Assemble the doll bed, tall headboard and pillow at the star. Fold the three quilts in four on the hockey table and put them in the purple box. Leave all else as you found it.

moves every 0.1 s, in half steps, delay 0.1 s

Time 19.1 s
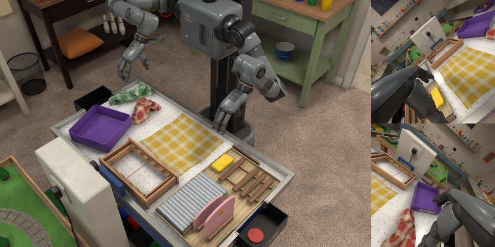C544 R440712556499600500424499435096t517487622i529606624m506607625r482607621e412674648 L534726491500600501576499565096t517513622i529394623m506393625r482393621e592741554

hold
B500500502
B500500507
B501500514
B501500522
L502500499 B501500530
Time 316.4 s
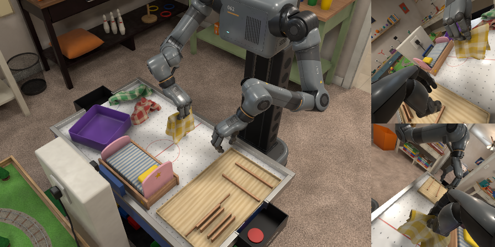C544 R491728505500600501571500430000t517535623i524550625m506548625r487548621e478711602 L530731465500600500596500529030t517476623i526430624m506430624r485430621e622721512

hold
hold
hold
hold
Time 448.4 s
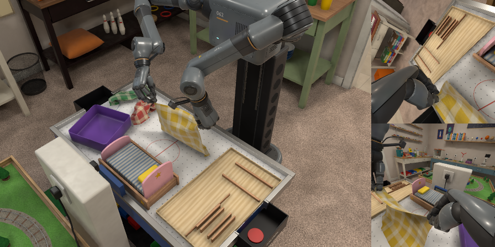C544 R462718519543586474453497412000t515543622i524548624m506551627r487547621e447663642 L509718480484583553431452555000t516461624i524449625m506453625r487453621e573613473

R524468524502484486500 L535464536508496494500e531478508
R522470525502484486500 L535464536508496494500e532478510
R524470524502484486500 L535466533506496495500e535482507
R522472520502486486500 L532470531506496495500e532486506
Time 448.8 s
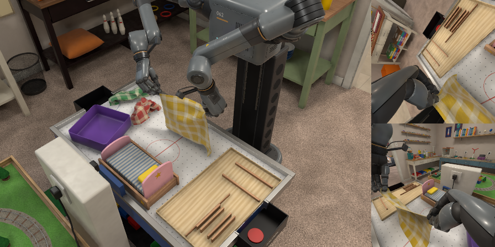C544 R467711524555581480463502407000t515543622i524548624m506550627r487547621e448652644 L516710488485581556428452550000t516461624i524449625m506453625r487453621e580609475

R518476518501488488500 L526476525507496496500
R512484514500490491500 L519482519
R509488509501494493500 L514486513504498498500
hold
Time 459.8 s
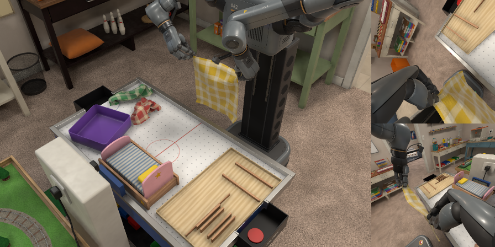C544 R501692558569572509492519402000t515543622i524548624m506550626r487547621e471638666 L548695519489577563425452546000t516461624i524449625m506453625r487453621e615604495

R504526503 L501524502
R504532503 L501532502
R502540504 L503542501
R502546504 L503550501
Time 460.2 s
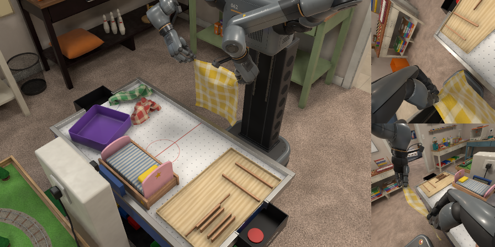C544 R502698559569572509492519402000t515543622i524548624m506550626r487547621e470640666 L548701520489577563425452546000t516461624i524449625m506453625r487453621e611606493

R503550501 L501554502
R503548501 L500550500
R502536499501500502500e492536497 L499536498
R502522499e497546506 L496520497e486500498
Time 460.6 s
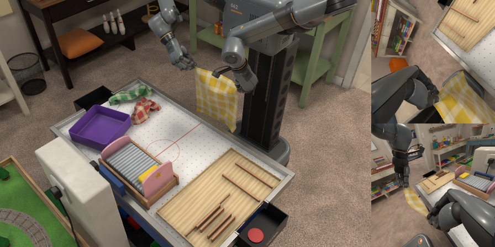C544 R502707559569571509492519402000t515543622i524548624m506550626r487547621e468644665 L548711520489577563425452546000t516461624i524449625m506453625r487453621e607608491

R499512498500504504500e503552514 L496512497498500501500
R510512497497498504500e502584512 L496512497496500502500e493500499
R528512492496488502500e509654504 L498512496e492502497
R515508490496494505500e539708498 L498512496498500501500e492502497
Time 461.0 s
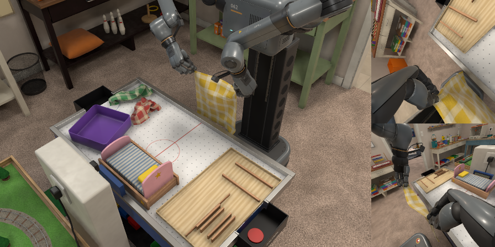C544 R503711559568573509492519402000t515543622i524548624m506550626r487547621e468657667 L548715519489578562425452546000t516461624i524449625m506453625r487453621e604609490

R476510497498514505500e579710500 L495514496e490504498
R458518497499524507500e570634500 L486518487497500504500e483506498
R464524487497520511500e535554498 L474522475496500505500
R471522475496512513500 L467522467495500503500
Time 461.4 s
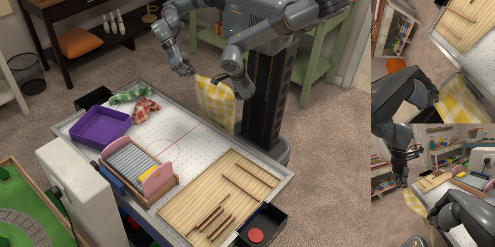C544 R500714557566575503486517402000t514543622i524548624m506550626r487547621e480695668 L546718518488578561426452547000t516461624i524449625m506453625r487453621e602610490

R473522469497510511500 L465522464495500503500
R473520469497512511500 L464520465495500503500
R472518472495512512500 L465518467496500505500
R473518474495512512500 L467518467494500505500
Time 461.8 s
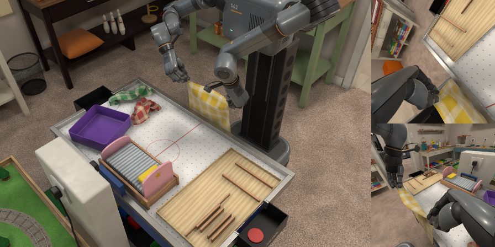C544 R494719551559581495475512404000t514543622i524548624m506550626r487547621e480697665 L539723510487580558427452549000t516461624i524449625m506453625r487453621e595612489

R472520472495512512500 L467520467492500506500
R470520468495514512500 L466522466492500506500
R467520467497514511500 L466520466492500506500
R468518469497512511500 L466518466492498506500
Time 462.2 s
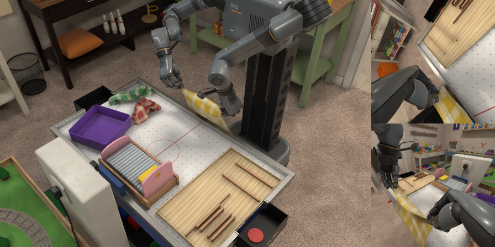C544 R487723544551585487466506406000t514543622i524548624m506550626r487547621e480700662 L531727503483582554429452552000t516461624i524449625m506453625r487453621e590616488

R468518469494512510500 L465518467492500506500e472510503
R469518467494514510500 L465518467492500506500
R466516466497514511500 L465516467492500506500
R466514466497514511500 L465514464492500506500
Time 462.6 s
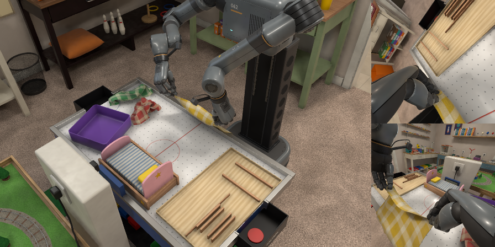C544 R480727537543588480457500410000t514543622i524548624m506550626r487547621e480703658 L524732495480585549431452554000t516461624i524450625m506453625r487453621e584618488

R467514467497512511500 L465512464494500505500
R467512467497512511500 L464510465491500505500
R466510466497510508500 L464510465491498505500
R465510464497508508500 L465510467491498505500
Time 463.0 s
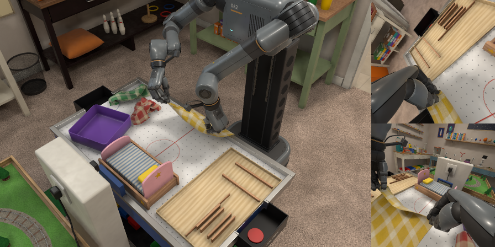C544 R471730528533590473448494415000t514543622i524548624m506550626r487547621e480708649 L515735486476587544433453558000t516461624i524450625m506453625r487453621e578623487

R465510464497508508500 L464508465491500505500e476512506
R466510466499510507500 L465508464489500506500e474512507
R466508466499510507500 L464508465489498506500e476514506
R464506465497508508500 L463506463491498505500e478518505
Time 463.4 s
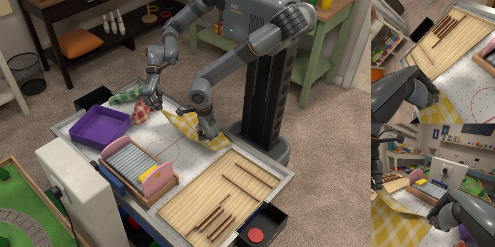C544 R464732521528592471444491418000t514543622i524548624m506550626r487547621e479709644 L508737479474588539434454560000t516461624i524450625m506453625r487453621e574626488

R465506464497508508500 L464506465491500505500e478520505
R470506468499508507500 L467504467491500505500e482516505
R473504474499506507500 L473502474494498505500e484514504
R481502481498504505500 L481502481496498505500
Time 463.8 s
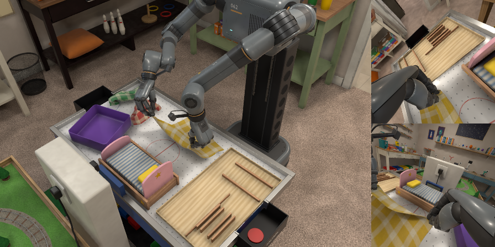C544 R457734514521593469440487421000t514543622i524548624m506550626r487547621e478711636 L500738471471590533435456563000t516461624i524450625m506453625r487453621e570630489

R486502487499504503500 L486502487496500502500m500507495
hold
L499498498498500501500
R500500500 L500498500
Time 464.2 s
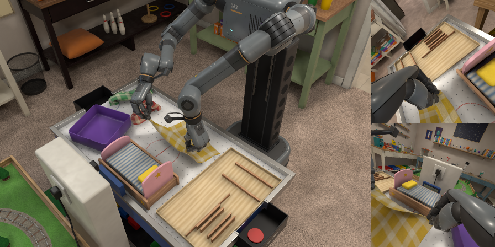C544 R454734510518593468438485423000t514543622i524548624m506550627r487547621e478711632 L497738468469590531436457563000t516461624i524450625m506453625r487453621e568632490

hold
L500500500
hold
hold
R496500497 L500500500
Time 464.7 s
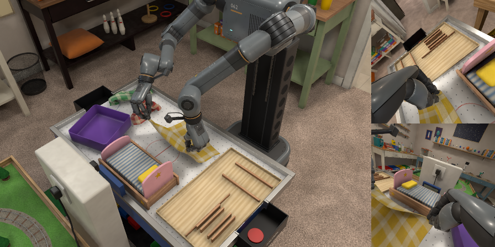C544 R454734510518593468438485423000t514543622i524548624m506550627r487547621e478711632 L497738468469590530436457563000t516461624i524450625m506453625r487453621e568631490

R492500493 L499500498
R488500486499500503500 L496500497
R484502481500502504500 L496502497
R476502476500502504500 L495502498
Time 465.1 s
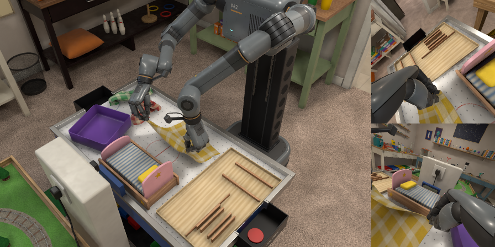C544 R451734507516593467438484423000t514543622i524548624m506550627r487547621e477711629 L496739467469590530436457563000t516461624i524450625m506453625r487453621e567632490

R475504474499502507500 L495500498502500499500
R486502482497502508500 L500500500503500501500
R501502497496506509500 L505500502504500503500
R518500513496506509500 L511500508505500504500
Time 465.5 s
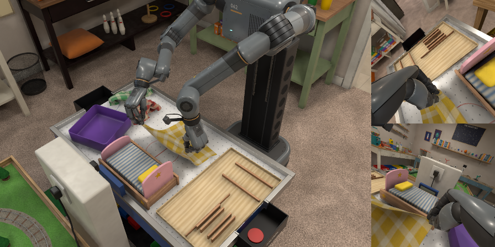C544 R447735504512593466438480424000t514543622i524548624m506550627r487547621e477710626 L496739467469590532436456563000t516461624i524450625m506453625r487453621e567633489

R529500525497504506500 L514498510
R534498530 L517498511501500502500
R531500529498502501500 L514500510501500502500
R526500525498502501500 L512500510
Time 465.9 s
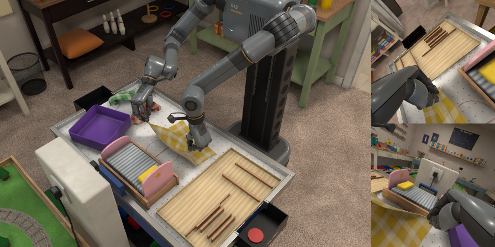C544 R453735509507593464436476427000t514543622i524548624m506550627r487547621e481714631 L499739470467588533437453562000t516461624i524450625m506453625r487453621e570631488

R522500520498502501500 L510500506503500501500
R517498516 L506500503
R513500511 L506500503
R507500505
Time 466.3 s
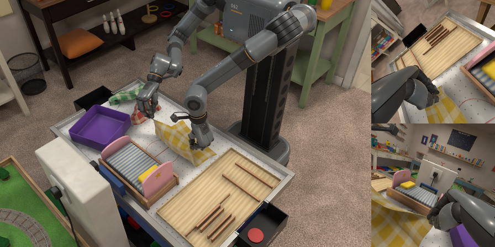C544 R458735513506593463436475428000t514543622i524548624m506550627r487547621e485716636 L501739471466588534438452562000t516461624i524450625m506452625r487453621e572630488

hold
hold
R500500500
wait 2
R505502504500502500500 L501502502
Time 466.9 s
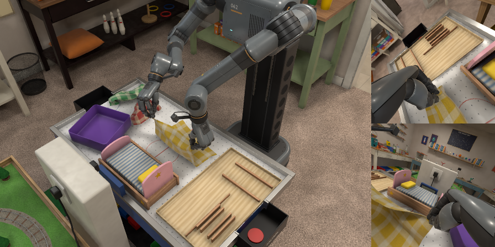C544 R458735513506593463436475428000t514543622i524548624m506550627r487547621e485716637 L501739471466588534438452562000t516461624i524450625m506452625r487453621e572630488

R511504508499504503500 L504504503
R517506511499504503500 L508506503500502500500
R522508516499506503500 L511506503498504501500
R526512520498508505500 L512510505498504501500
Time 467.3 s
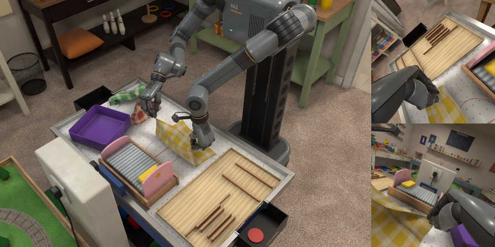C544 R460736515504592462434474430000t514544622i524548624m506550627r487547621e487718638 L502740471467588534438452562000t516461624i524450625m506452625r487453621e573630487

R532514522498508505500e533514524 L513512507500506500500
R534516523498508505500e535514524 L515516508501506502500
R533518524498510505500e541516522 L515516508501506502500
R534520523498510505500 L516516510500506500500
